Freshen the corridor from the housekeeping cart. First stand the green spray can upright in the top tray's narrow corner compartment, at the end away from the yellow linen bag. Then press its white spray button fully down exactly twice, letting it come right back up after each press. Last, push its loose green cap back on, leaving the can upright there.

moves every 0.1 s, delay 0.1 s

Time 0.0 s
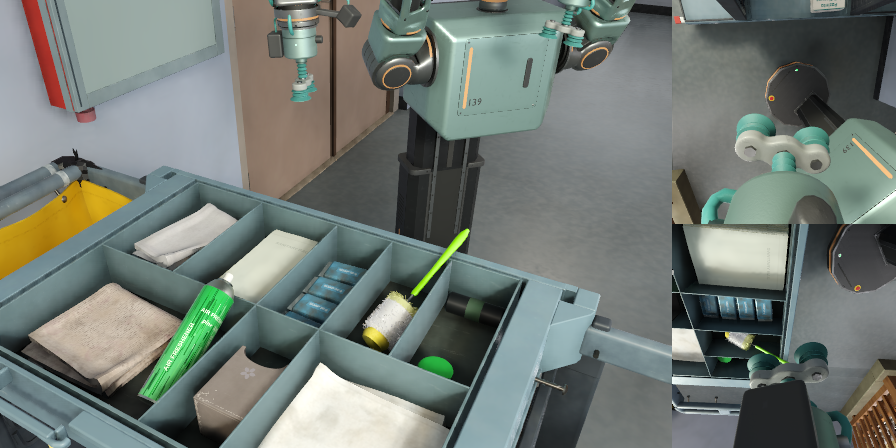C533 R493583474505600492517507598040e543518527 L602571502488599501432491573040e658519557

hold
R500502496500498500500
R499506491500494499500
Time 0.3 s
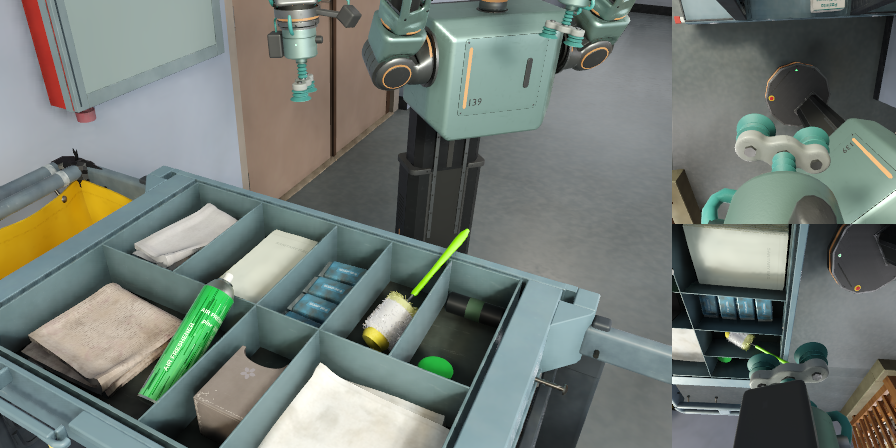C533 R493583474505600492516507598040e543518527 L602571502488599501432491573040e658519557

R499512481500487497500
R498518470500481496500
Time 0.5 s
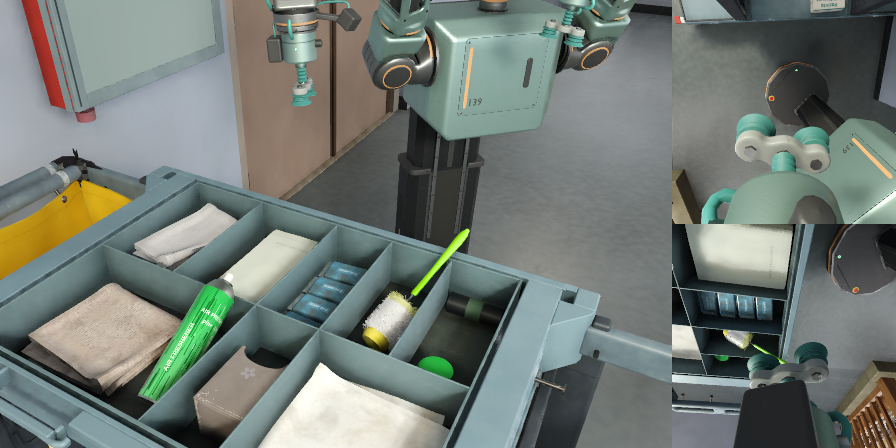C533 R493585471506600493510507599040e542518526 L603571502488599501432491573040e658519557

R497525459498475494500
R497530451496469492500
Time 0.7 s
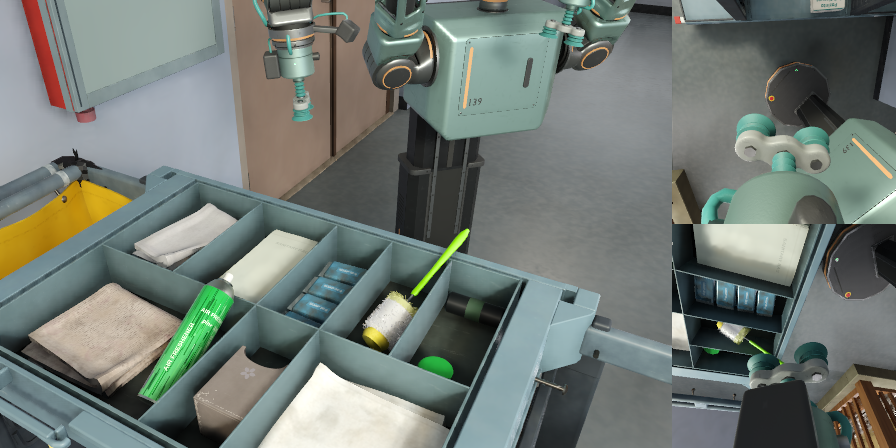C533 R493591461513599494489507599040e531522518 L603571502488599501432491573040e658519557

R497532447492466490500
R498532446489465487500e436537473
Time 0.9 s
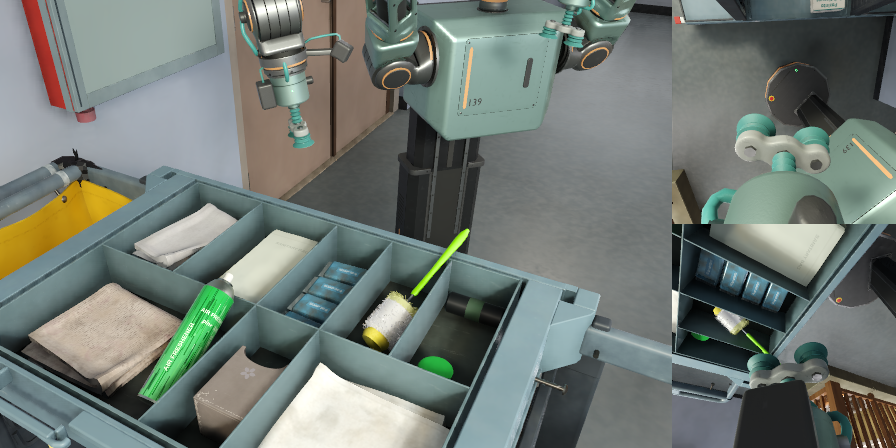C533 R492596453519598495471511595040e526525514 L602571502488599501432491573040e658519557

R497529448485465485500e428545480
R495527451481467484500e427558481
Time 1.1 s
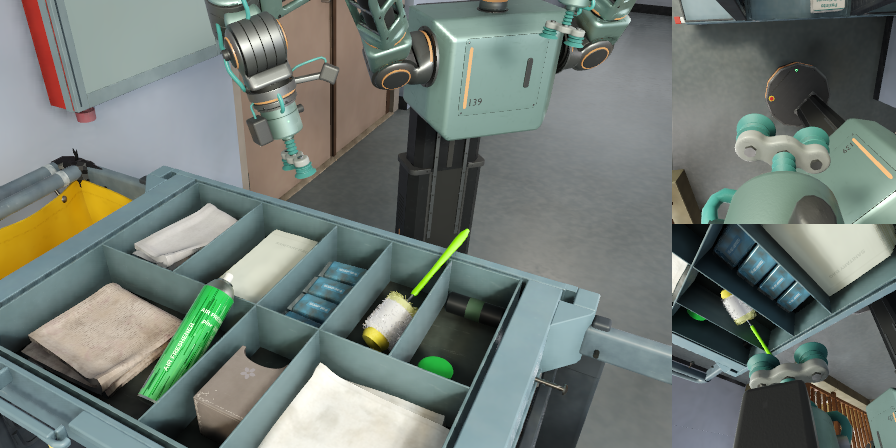C533 R492604438533594493444526579040e504539506 L603571502488599501432491573040e658519557

R490522457479472484500e433565488
R486517465478477484500e443564496
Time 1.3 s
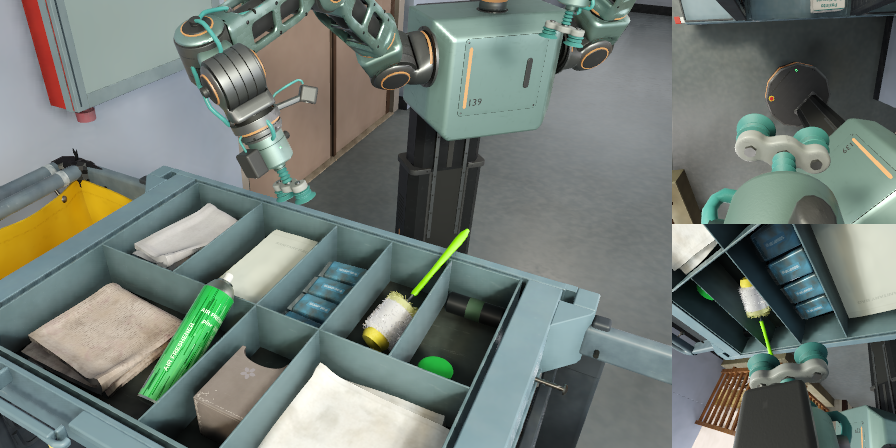C533 R491608431543590490434539565040e497546504 L602571502488599501432491573040e658520557

R483513472477481485500e454561500
R476509479474484485500e462558505
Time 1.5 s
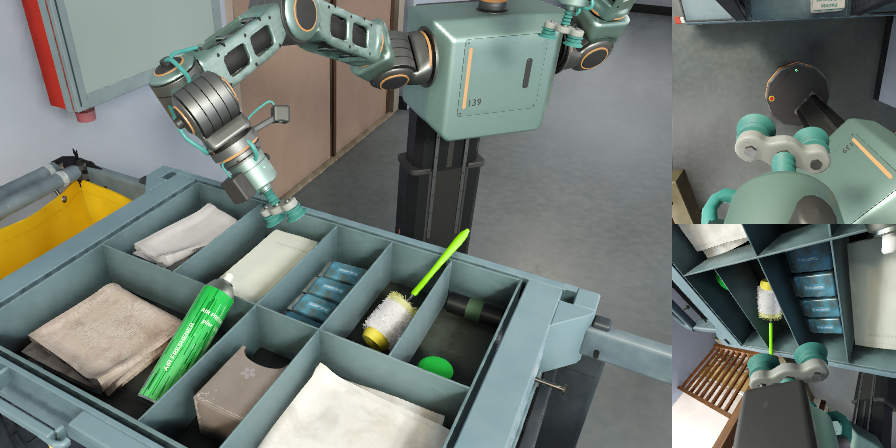C533 R486612422558580483431559541040e480566503 L602571502488599501432491573040e658519557

R469506484472487485500e467554509
R461505491469490486500e471548514
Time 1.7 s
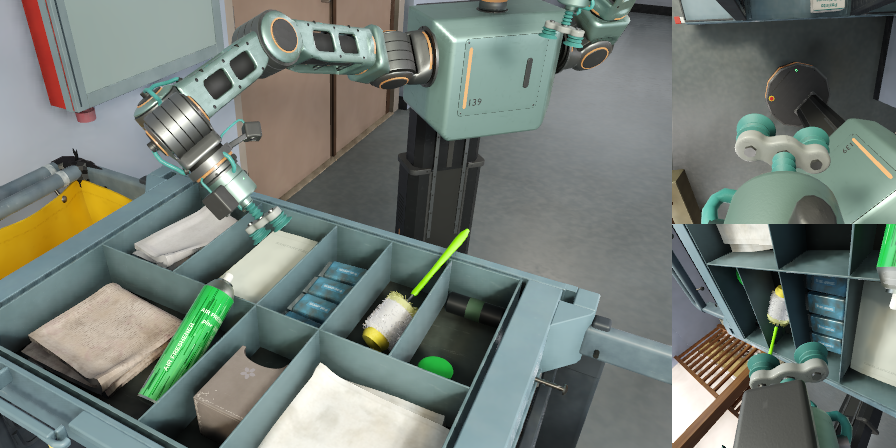C533 R480614419568568475435573521040e472578505 L602571502488599501432491573040e658519557

R454504497467492488500e475543516
R453502504467495490500
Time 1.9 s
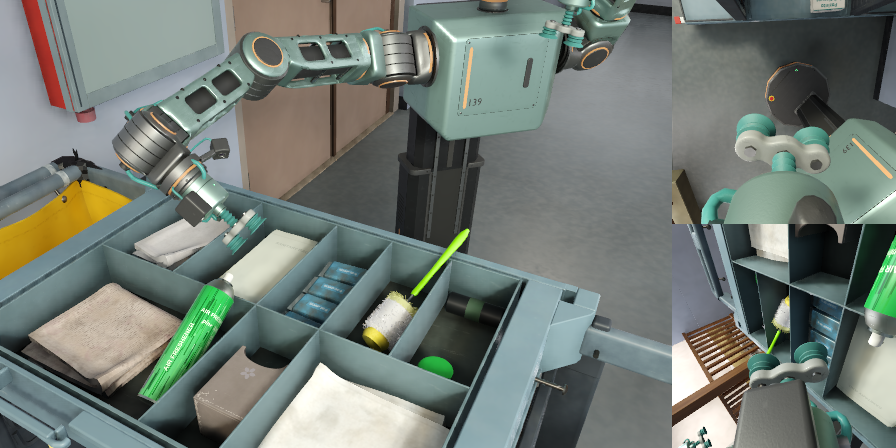C533 R473615418575558467440580504040e470583506 L602571502488599501432491573040e658519557

R455500509468497492500
R461499510470498494500
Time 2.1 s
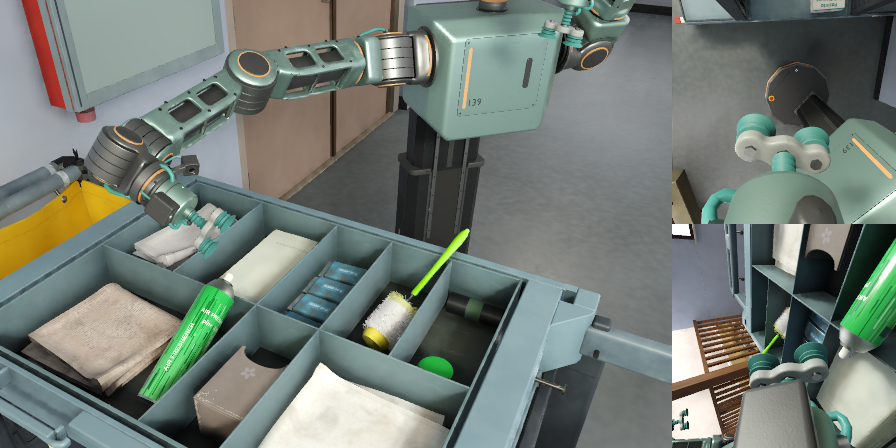C533 R463615419580543458446582483040e465591510 L602571502488599501432491573040e658520557

R469499509473499495500
R480500507478499496500
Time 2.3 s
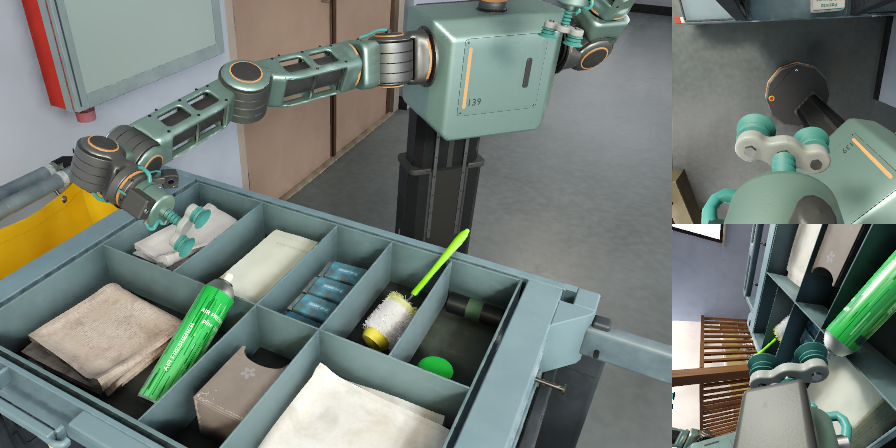C533 R455615422582530451450579464040e462597513 L602571502488599501432491573040e658519557

R489500504485499498500
R496500501491499499500
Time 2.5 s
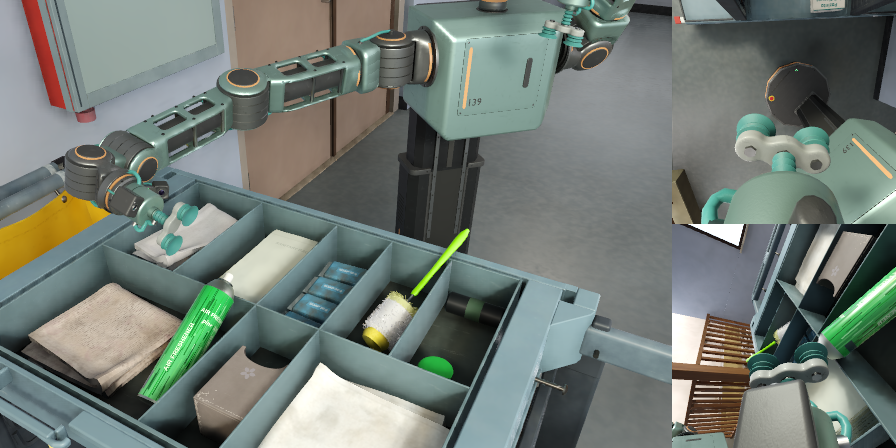C533 R450615423583519448453573451040e462602514 L602571502488599501432491573040e658519557

R500499500
hold
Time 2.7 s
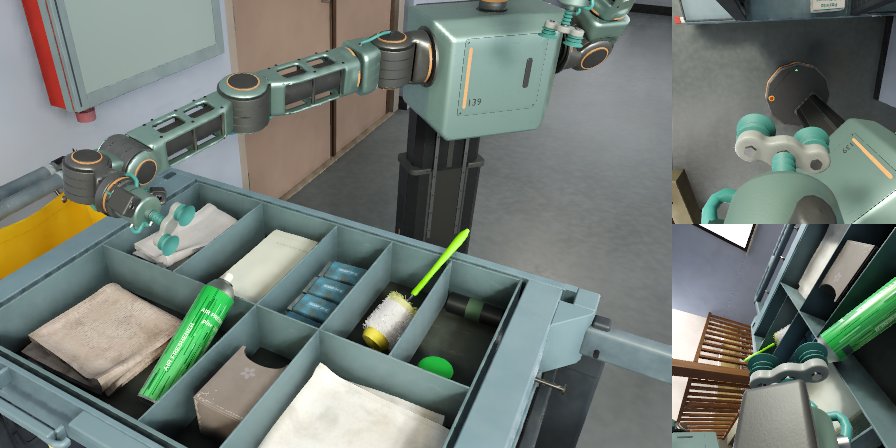C533 R450616423584517448453572449040e462603514 L602571502488599501432491573040e658519557

hold
hold
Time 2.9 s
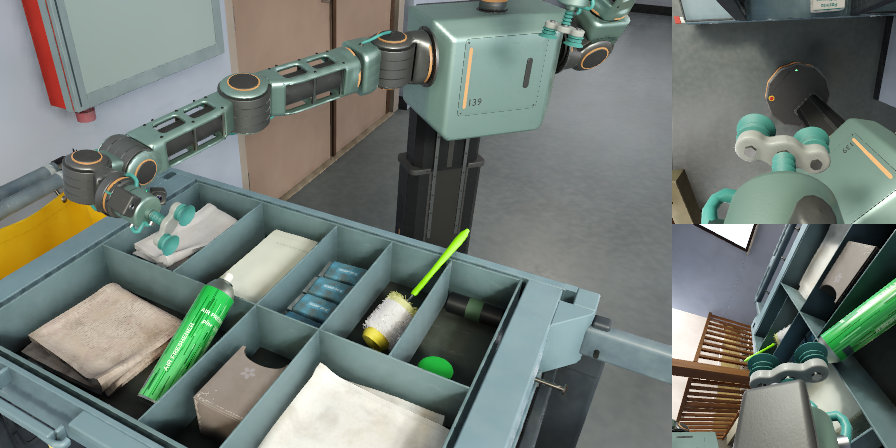C533 R450615423584517448453572449040e462603513 L602571502488599501432491573040e658519557

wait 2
R501499500
R501499500
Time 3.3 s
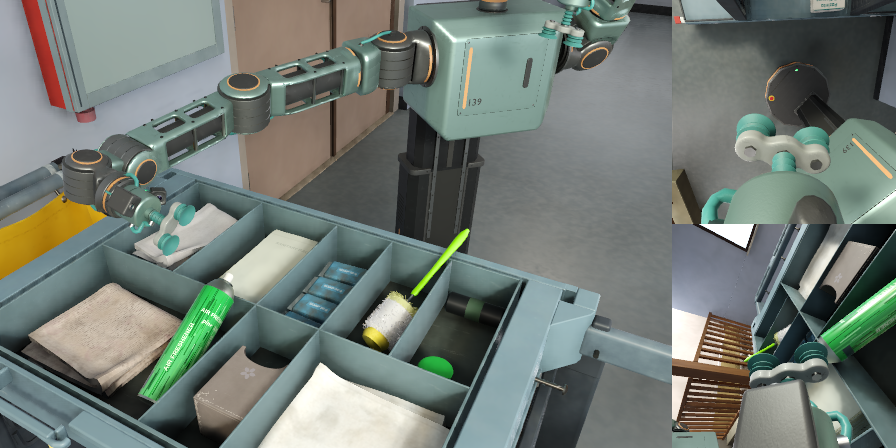C533 R450615423584517448453572449040e462603513 L602571502488599501432491573040e658519557

hold
hold
R500501500 L500501500
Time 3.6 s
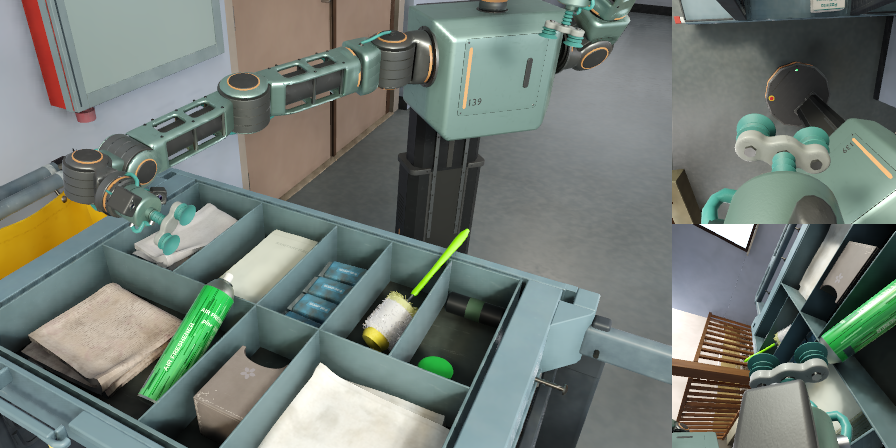C533 R450615423584517448453572449040e462603513 L602571502488599501432491573040e658519557

R500506500e498505502 L500506500e500506500
R501514500e498513502 L501514500e500515501
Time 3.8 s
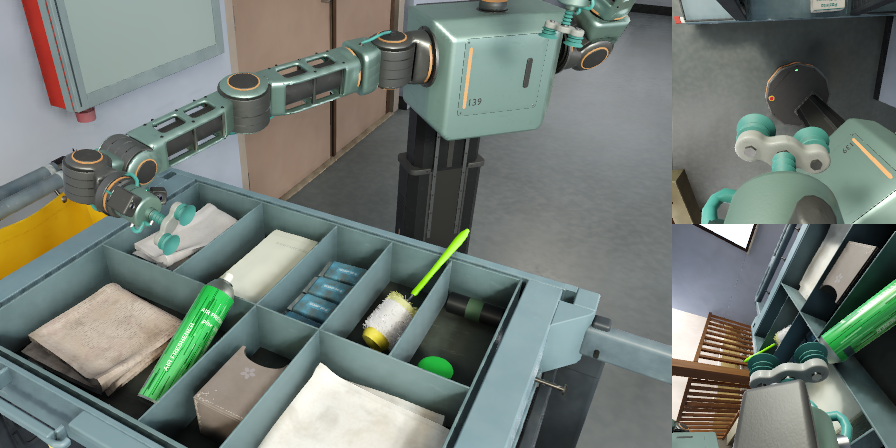C533 R450615423584517448453572449040e462603513 L602571502488599501432491573040e658520557

R500521500e499521501 L501521500e501521500
R500526500e500524500 L500526500e503523497
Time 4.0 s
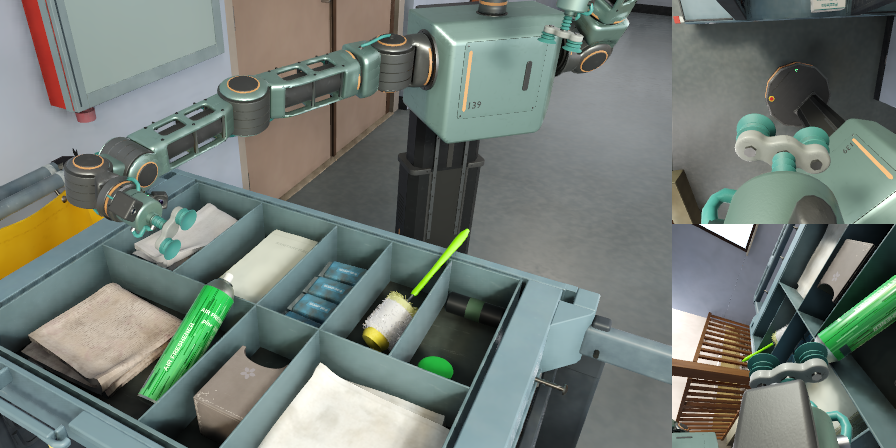C533 R450620423584517448453572449040e462608514 L603576502488599501432491573040e658525557

R500525500e500523500 L500526500e503523497
R500522500e500522500 L500522500e501522499
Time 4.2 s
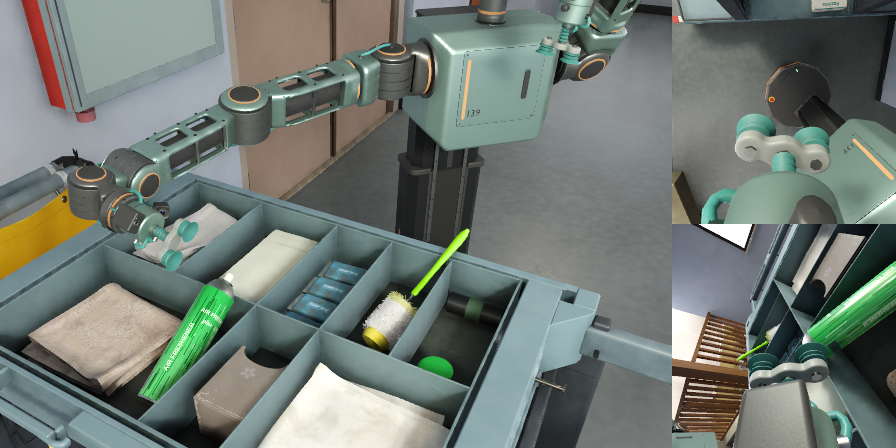C533 R450624423584517448453572449040e462611514 L602580502488599501432491573040e658528556

R501520500e500521500 L501520501e500521500
R501517500e500520500 L501517501e498519503
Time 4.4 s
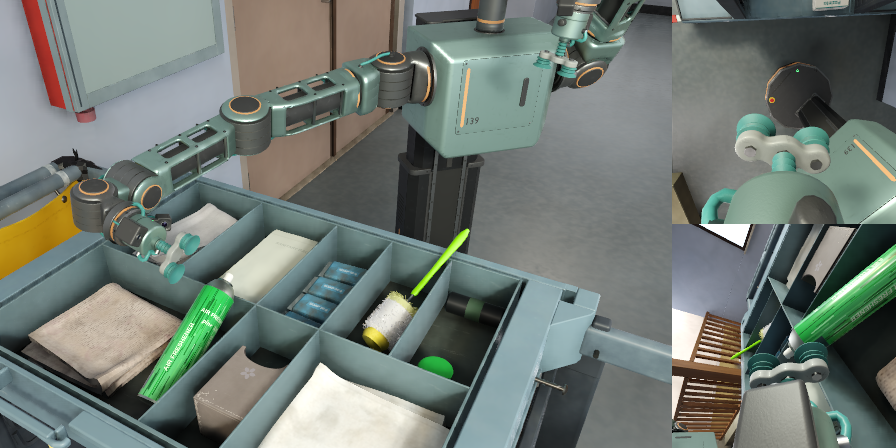C533 R450630423584517448453572449040e462618514 L602586502488599501432491573040e659535556

R500509500e499514501 L500510500e496514505
Re500506500
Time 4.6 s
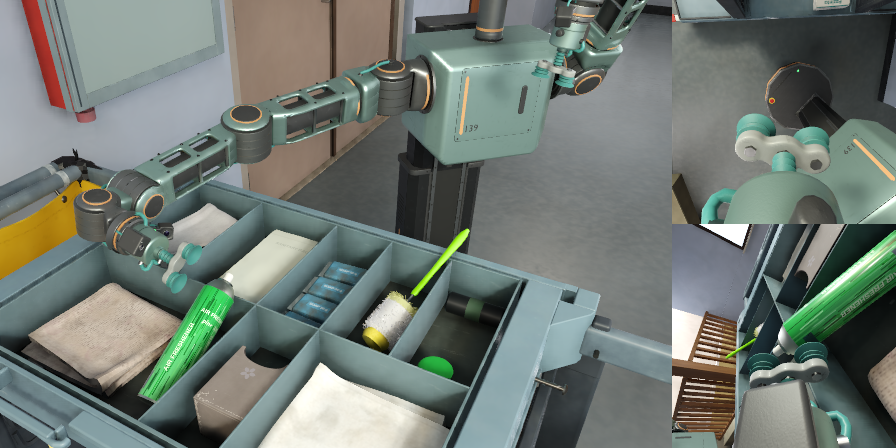C533 R451634423584517448453572449040e462621514 L603590502488599501432491573040e658538557

R500500501e500501501 L500500501e500500500
hold
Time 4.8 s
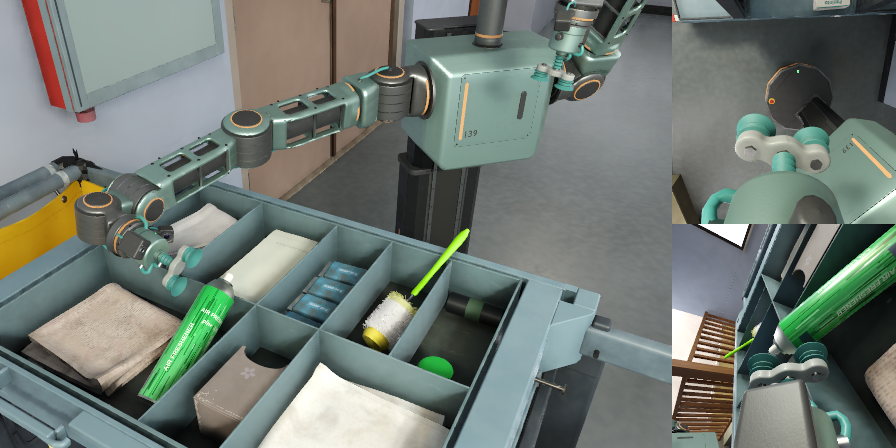C533 R450634423584517448453572449040e462621514 L602590502488599501432491573040e657539558

hold
R501501499500500500460
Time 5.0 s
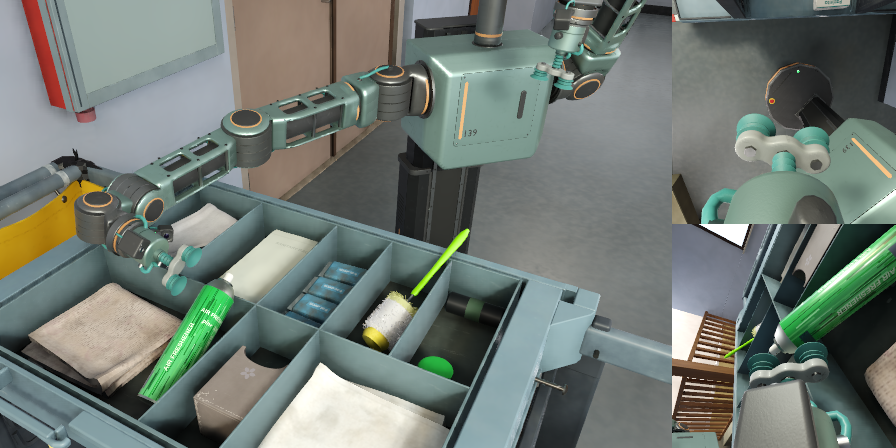C533 R450634423584517448453572449040e462621514 L602590502488599501432491573040e658538557

R503502498
R506504496500499500500
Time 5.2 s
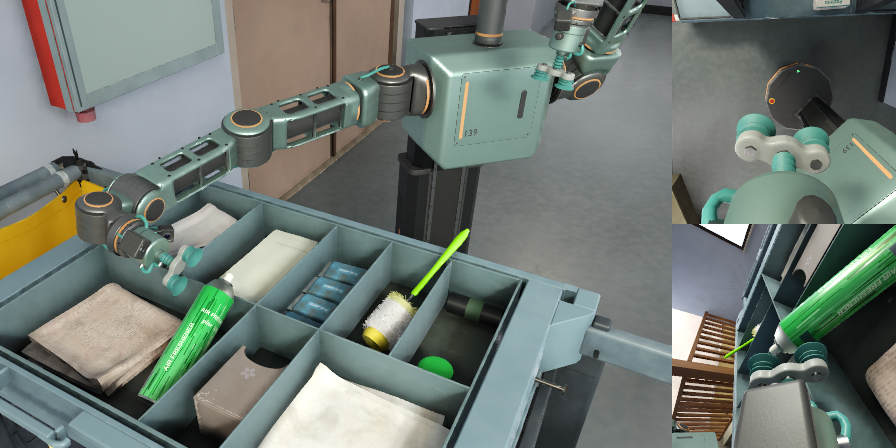C533 R451634423584517448453572449040e462621514 L602590502488599501432491573040e658538557

R510504494500497500500
R513504493500497499500
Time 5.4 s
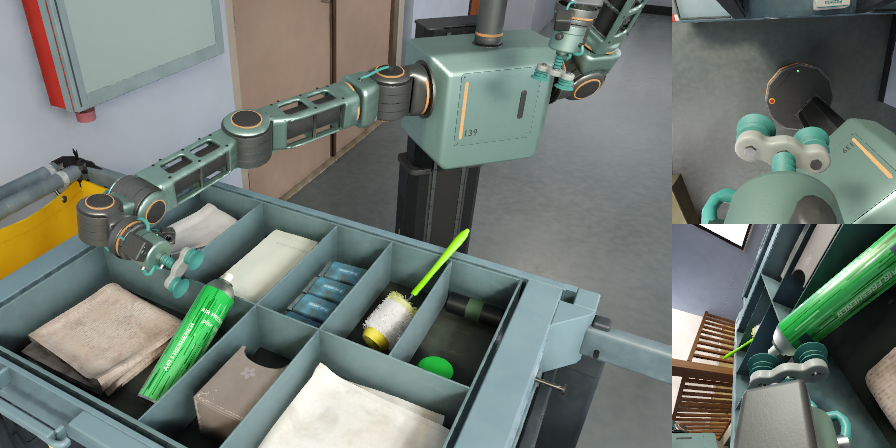C533 R452635422584517448454572448000e462622513 L602590502488599501432491573040e658538557

R512503494499498499500
R507502496499498500500
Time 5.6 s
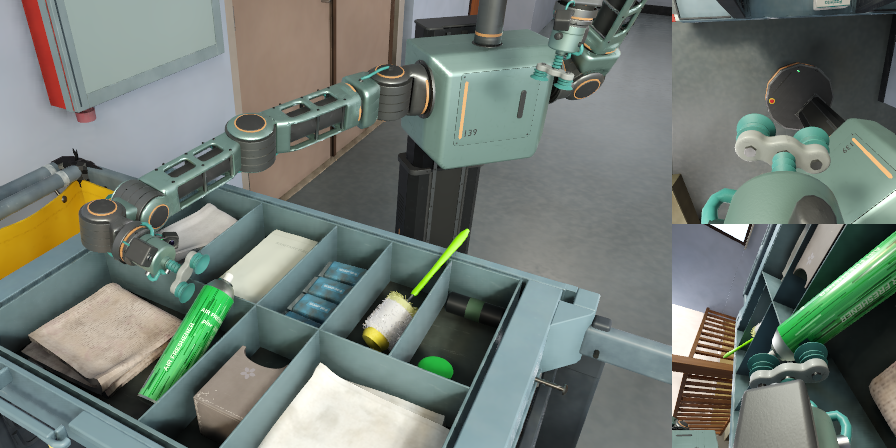C533 R454636420585516450455572447000e464622511 L602590502488599501432491573040e658538557

R505500498
R506500498500499500500
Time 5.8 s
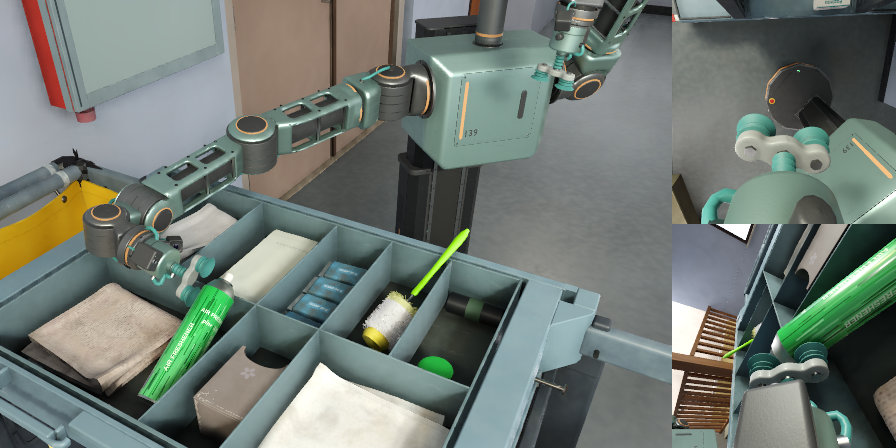C533 R456636419586516451456572446000e465623509 L602590502488599501432491573040e658538557

R505500498500499500500
R505500498
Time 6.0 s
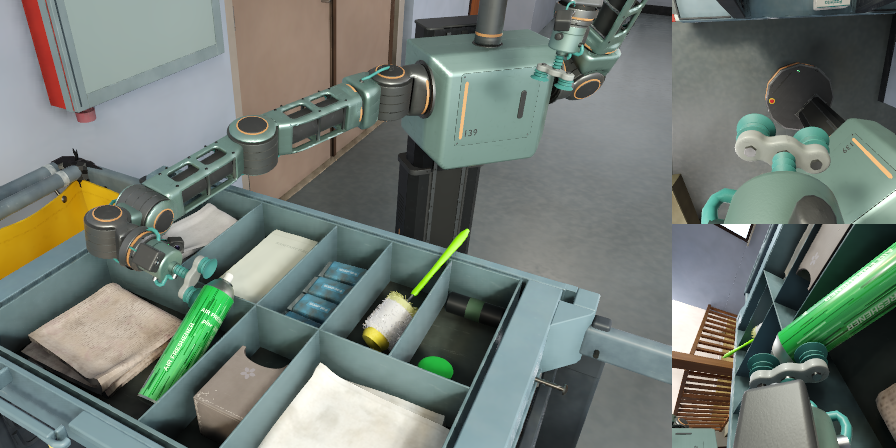C533 R457636419586516452457572446000e466623509 L602590502488599501432491573040e658538557

R505500498500499500500
R505500498500498500500
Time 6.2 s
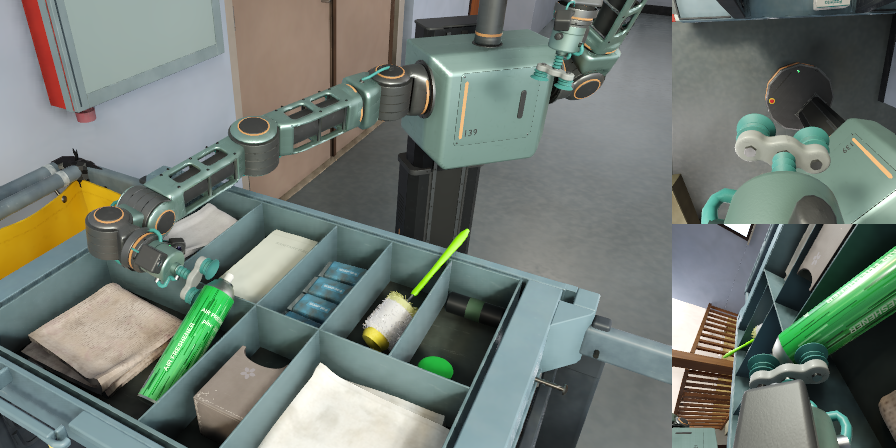C533 R458636418587516452457572446000e466623509 L602590502488599501432491573040e658538557

R506500498
R506500498500499500500
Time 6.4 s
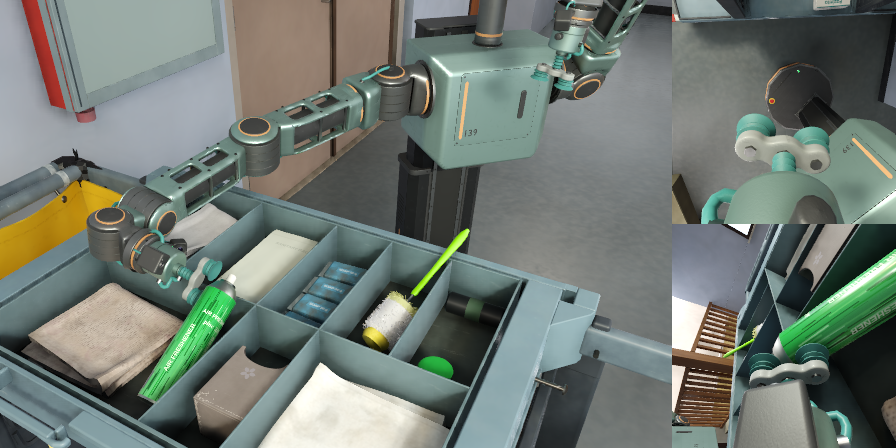C533 R459636418587516454458572445000e467623508 L602590502488599501432491573040e658538557

R505499499
R504499500
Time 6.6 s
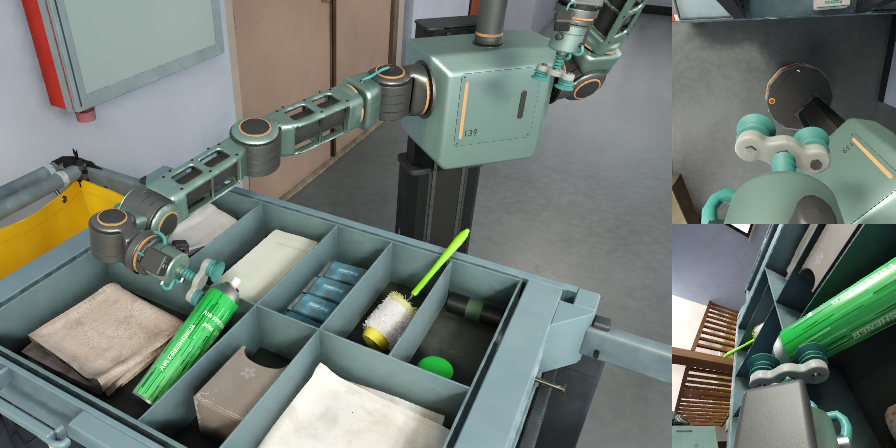C533 R460637417587516454457572445000e466623508 L602590502488599501432491573040e658538557

R504499500
hold
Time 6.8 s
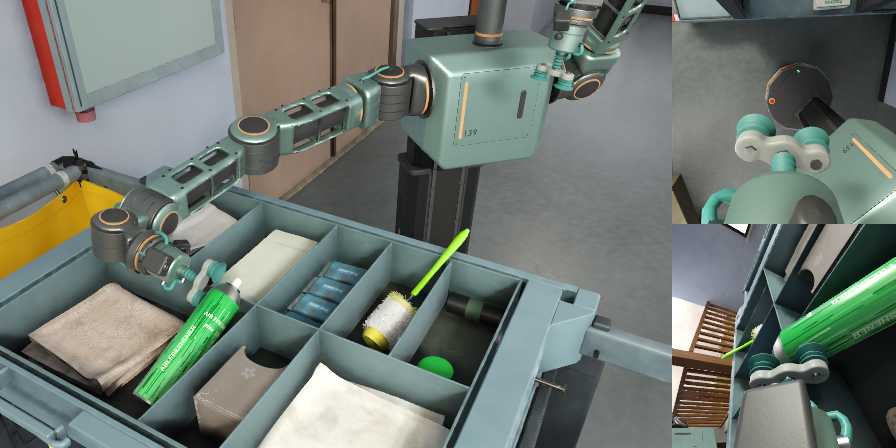C533 R461637417587517453456572446000e466622509 L602590502488599501432491573040e658538557

hold
hold
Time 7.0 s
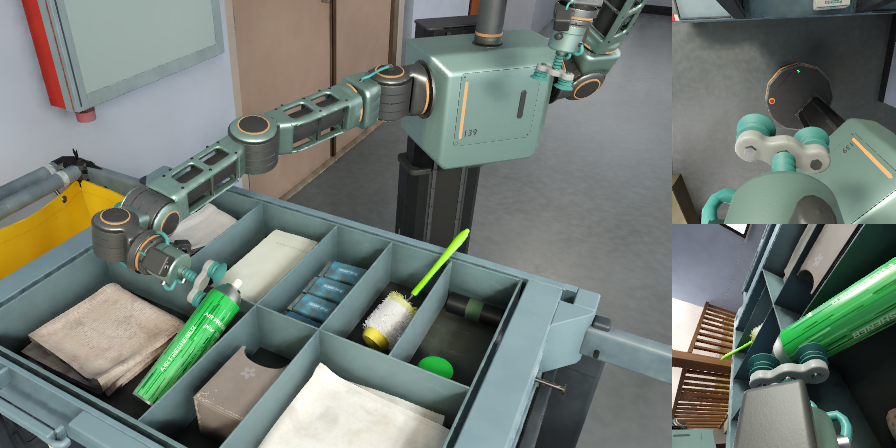C533 R461637417586518453456572446000e466622509 L602590502488599501432491573040e658538557

R502499502
hold
R502497502
R502495502 L501500500
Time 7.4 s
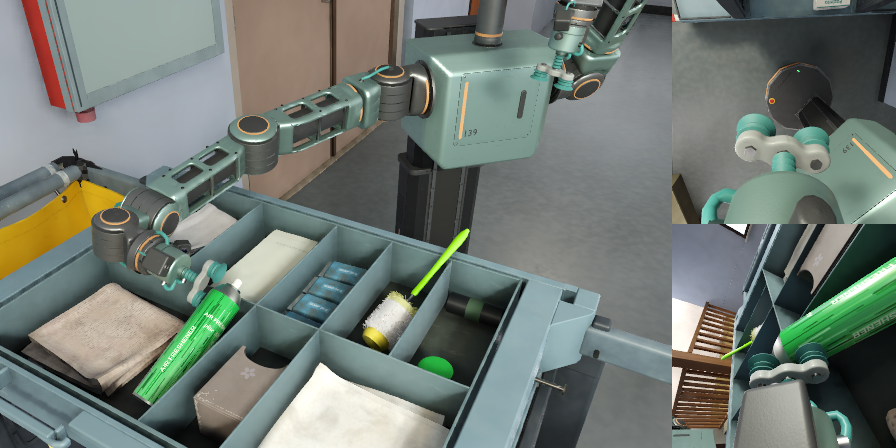C533 R461637417587518453456572446000e466622509 L602590502488599501432491573040e658538557

R502490501
R502483501499498498500
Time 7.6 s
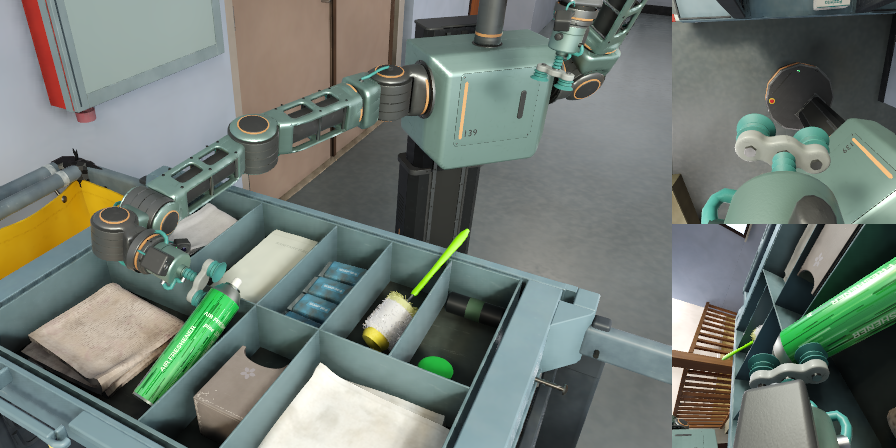C533 R461636417587518453456572446000e466622509 L602590502488599501432491573040e658538557

R502475502499499496500
R502466502497499493500
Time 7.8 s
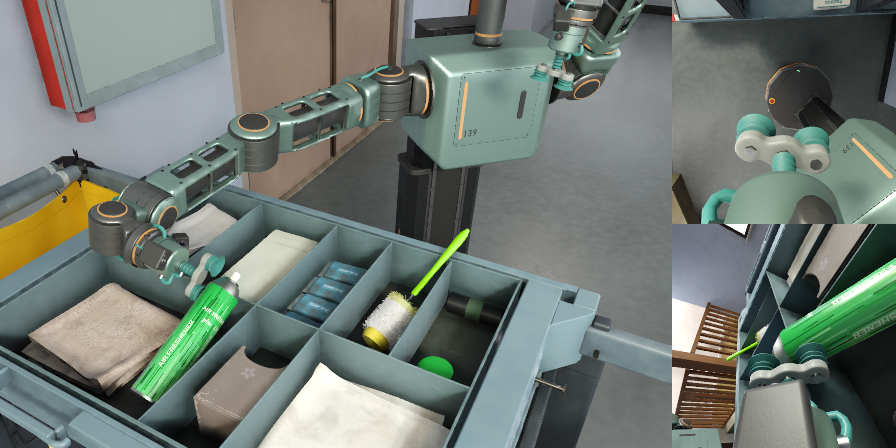C533 R460630416587517453457573447000e465619509 L602590502488599501432491573040e658538557

R501460501498499491500
R502455500499500489500
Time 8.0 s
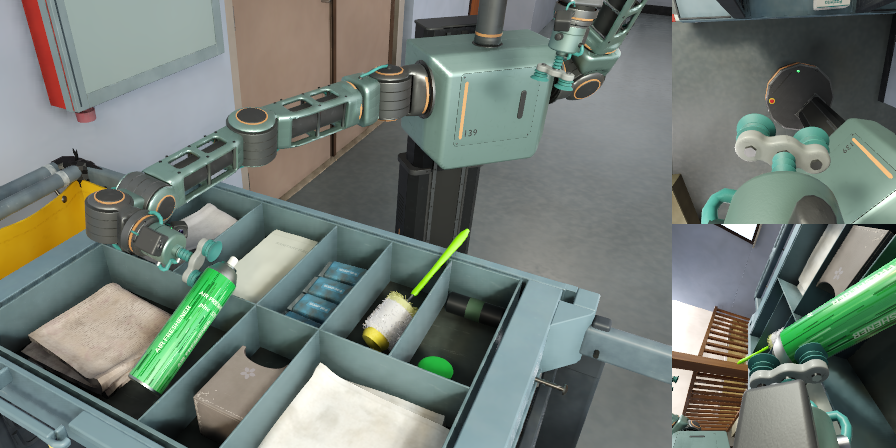C533 R460624417587513452459574446000e465618509 L602590502488599501432491573040e658538557

R507454499500500487500
R512456499502498486500
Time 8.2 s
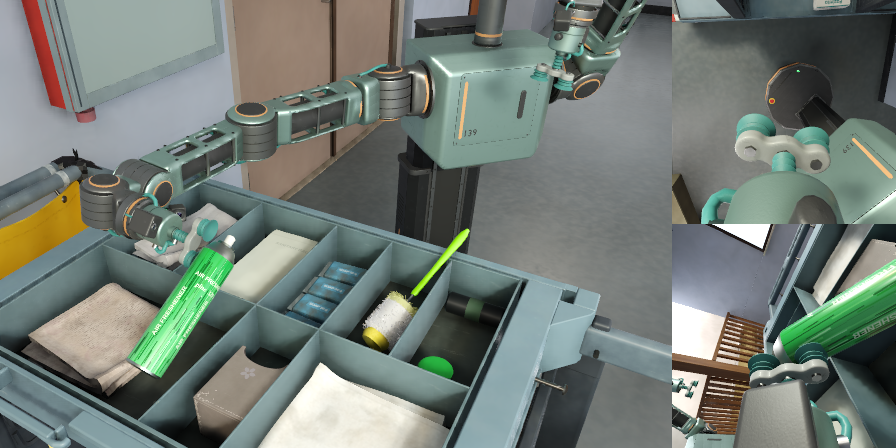C533 R460615416587507451464578448000e465615509 L602590502488599501432491573040e658538557

R519460499505496486500
R527466499507493487500
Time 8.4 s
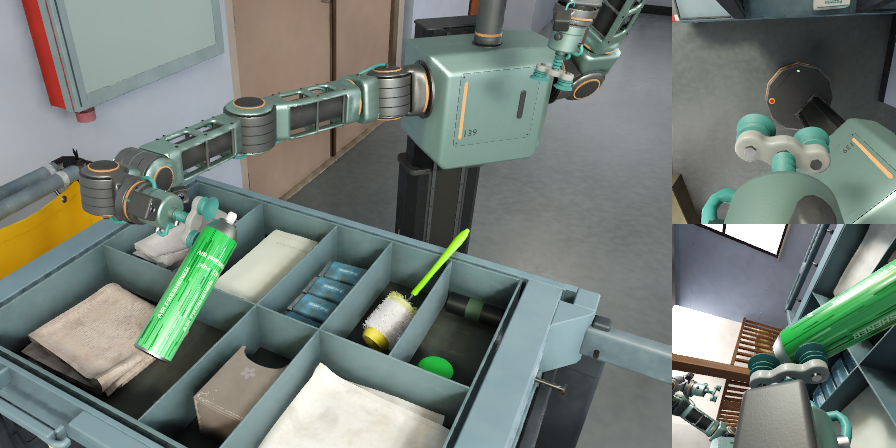C533 R464604415588500453474584452000e465611510 L602590502488599501432491573040e658538557

R535472499508491488500
R542478499510489490500
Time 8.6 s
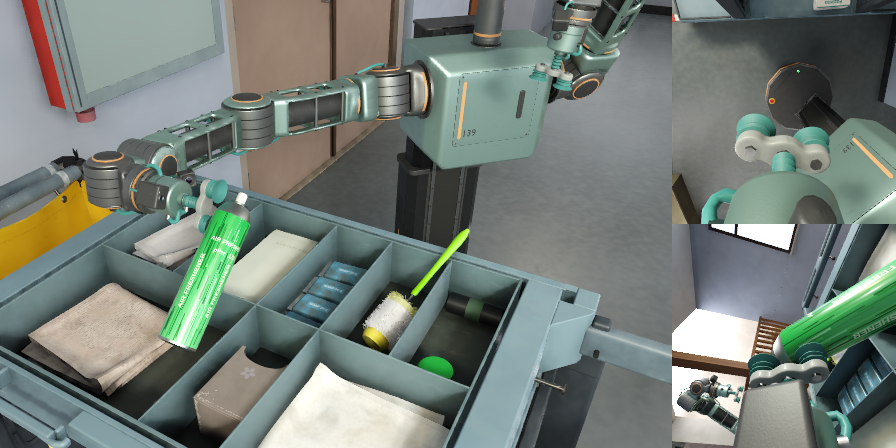C533 R468600415590497456482588456000e465610510 L602590502488599501432491573040e658538557

R546481500511488491500
R550482501511487492500
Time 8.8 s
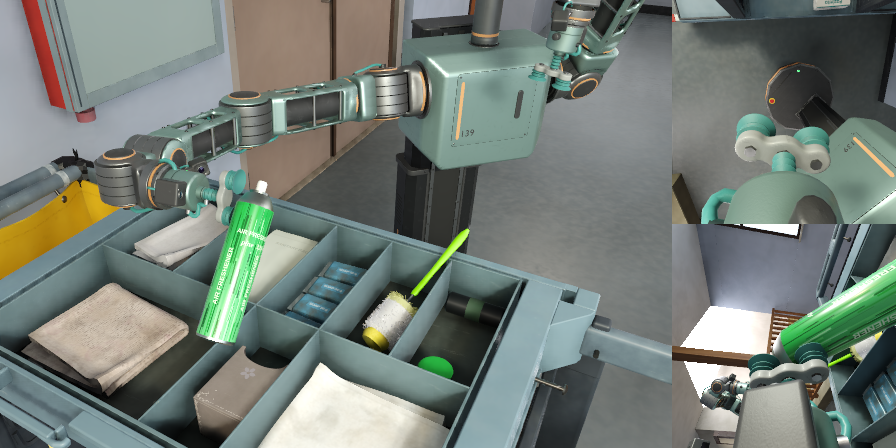C533 R476596414593495463490593464000e465609510 L601590502488599501432491573040e659538557

R553484502512487494500
R555485502512488495500
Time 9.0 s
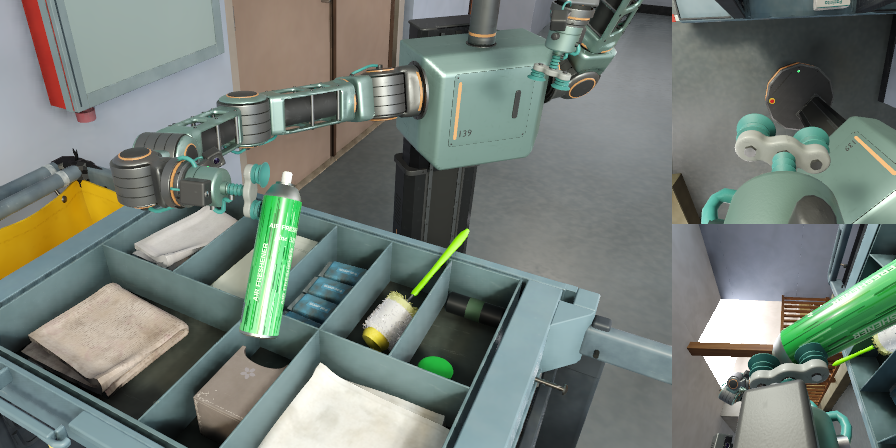C533 R488593413596495473498597476000e467606508 L600590502488599501432491573040e661538558

R557486503512488495500
R559488505512488496500
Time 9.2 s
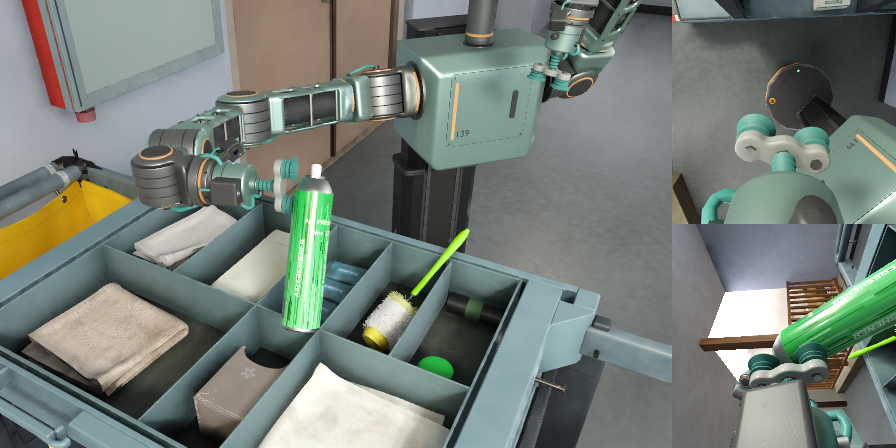C533 R498591413598495480502599486000e469605506 L601590502488599501432491573040e664538558

R560490505512488497500
R560492505512488497500
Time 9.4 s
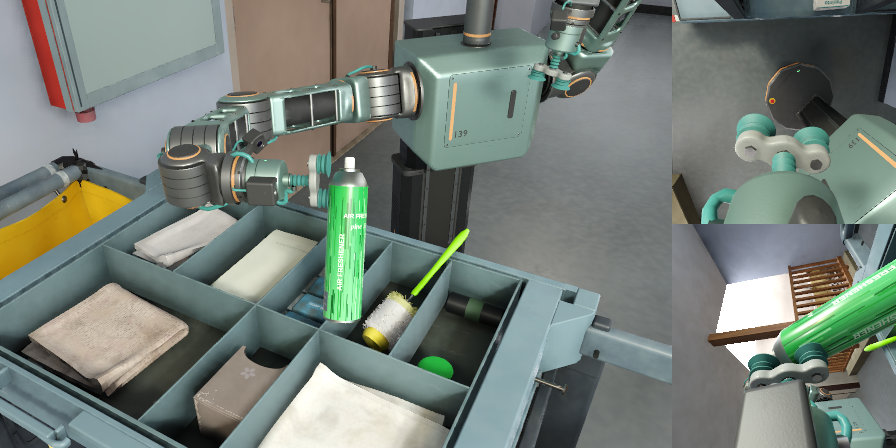C533 R510589414599496489503600496000e472603503 L601590502488599501432491573040e665538558

R559494506513488498500
R558497507513489498500
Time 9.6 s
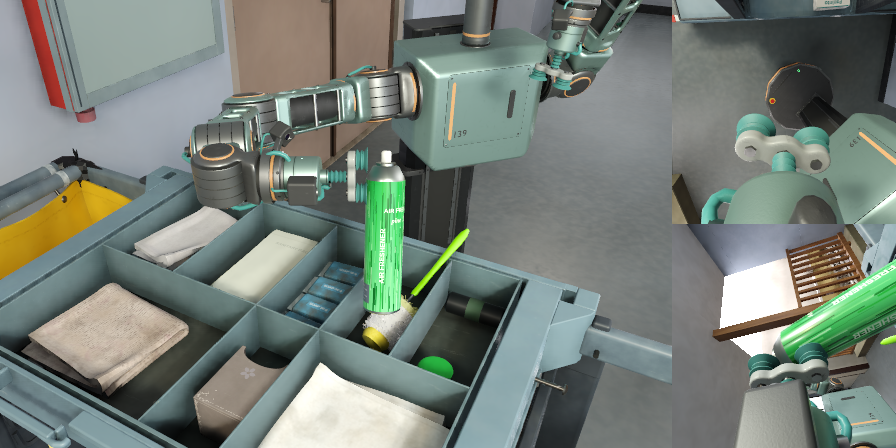C533 R519588414600497495503600504000e474603501 L602590502488599501432491573040e666538558

R554500506512490498500
R549504504513492499500
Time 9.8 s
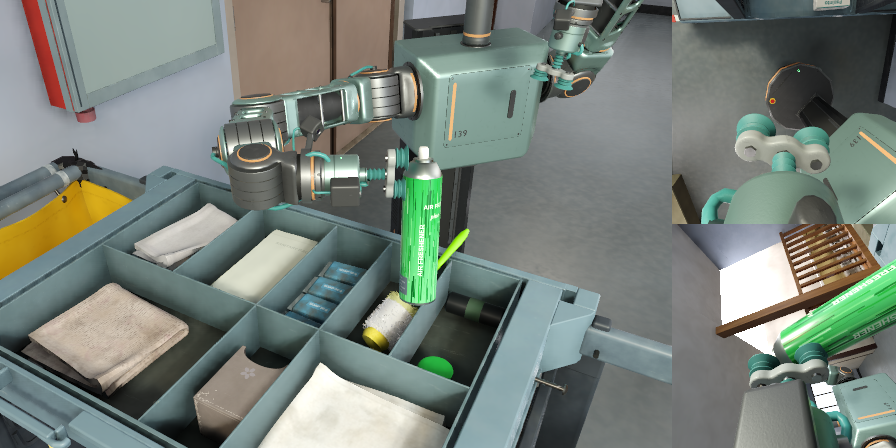C533 R531588415600498503502599514000e478602498 L602590502488599501432491573040e667538559

R541510501512494499500
R532519500511496499500
